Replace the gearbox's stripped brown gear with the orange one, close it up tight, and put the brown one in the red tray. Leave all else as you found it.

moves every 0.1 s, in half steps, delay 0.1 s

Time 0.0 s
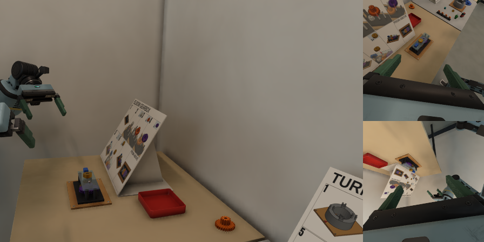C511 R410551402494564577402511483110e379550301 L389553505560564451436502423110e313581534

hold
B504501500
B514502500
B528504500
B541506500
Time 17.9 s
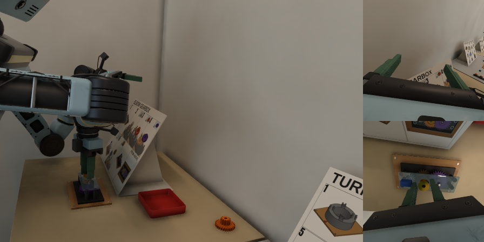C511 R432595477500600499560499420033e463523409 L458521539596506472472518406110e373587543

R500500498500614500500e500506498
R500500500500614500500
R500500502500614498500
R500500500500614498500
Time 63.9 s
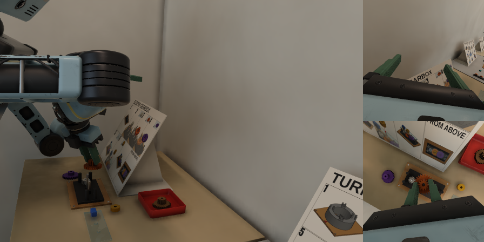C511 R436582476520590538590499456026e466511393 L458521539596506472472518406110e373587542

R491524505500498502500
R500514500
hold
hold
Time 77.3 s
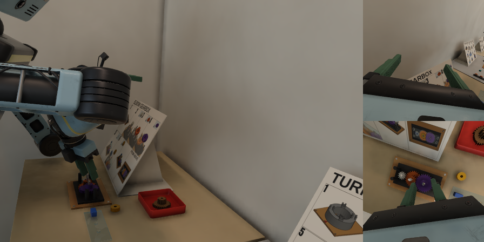C511 R437588467524592532581499441038e467516387 L458521539596506472472518406110e373587542

R533490420498544502500
R538502409498550502500
R534520412498550500500e493512436
R530538426498542500500e490522451
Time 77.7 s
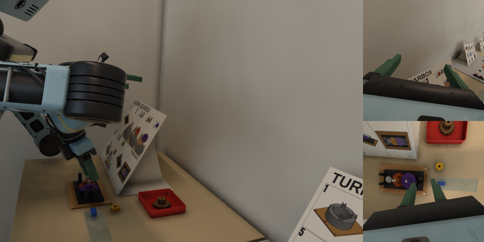C511 R444586452531592523561499421038e466516375 L458521539596506472472518406110e373587542

R519552454498528500500e494532468
R509556477498514500500
R503544492
R500528498
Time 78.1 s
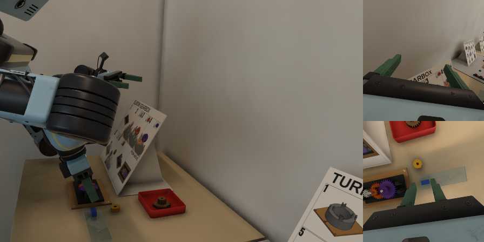C511 R448596441535593515542499409038e465522368 L458521539596506472472518406110e373586542

R500514500
hold
hold
hold
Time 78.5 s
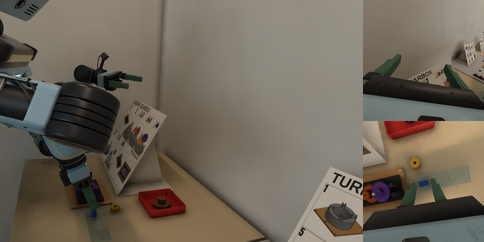C511 R448600441535593514542498409038e464525368 L458521539596506472472518406110e373586542

hold
R500512502
R500524502
R502528502
R502526500
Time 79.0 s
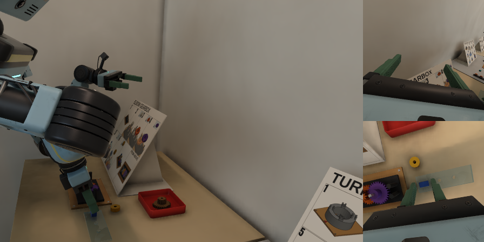C511 R448604441535593514542498409038e464527369 L458521539596506472472518406110e373586542

R500516500
hold
hold
R500500500500500500481
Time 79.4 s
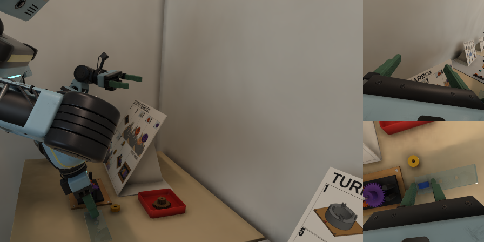C511 R448606441535593514542498409038e464529369 L458521539596506472472518406110e373586542

hold
hold
hold
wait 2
R500482500
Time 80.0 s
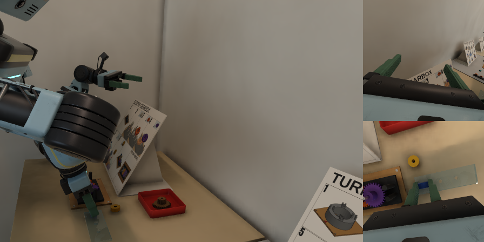C511 R449606441535593514542498409025e464529369 L458521539596506472472518406110e373586542

R500460500
R498434502
R495416509500500500500
R484420536e511448539
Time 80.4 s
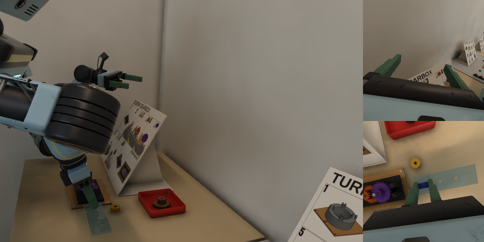C511 R448598441535593514542498409025e465524368 L458521539596506472472518406110e373586542

R471436564e513460579
R463460585e510482606
R459482595e503498616
R457496600e494508620
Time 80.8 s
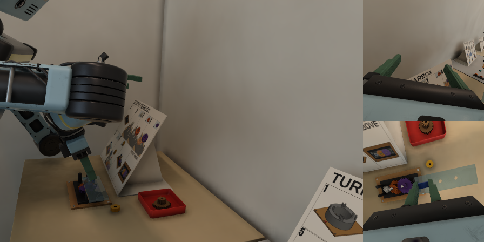C511 R443584453535593514542498409025e467516383 L458521539596506472472518406110e373586542

R457498600e483510617
R457498598e476510607
R460500591e473510594
R466508574502500502500e474512573
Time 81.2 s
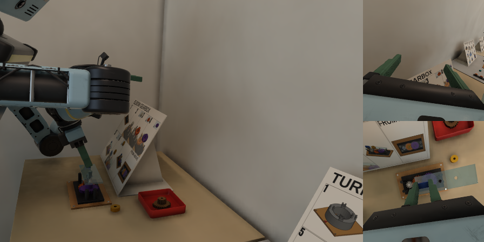C511 R434583475535593514542498409025e463518408 L458521539596506472472518406110e373586542

R476516555
R489522529
R497524510
R498516500
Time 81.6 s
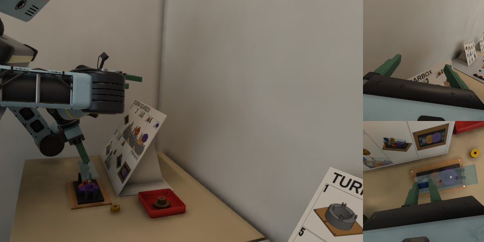C511 R428586487535593515541499409025e458520421 L458521539596506472472518406110e374587543

R500506500
hold
R500500500
hold
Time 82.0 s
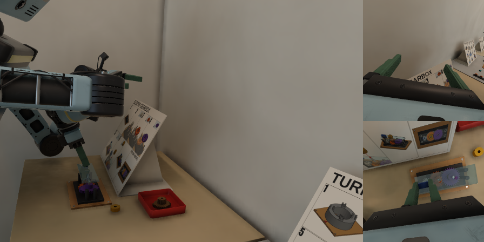C511 R428588487535593515542499409025e458522421 L458521539596506472472518406110e374587543

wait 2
R502500500
R504502500498500498500
R504506502
R500508502
R500508500
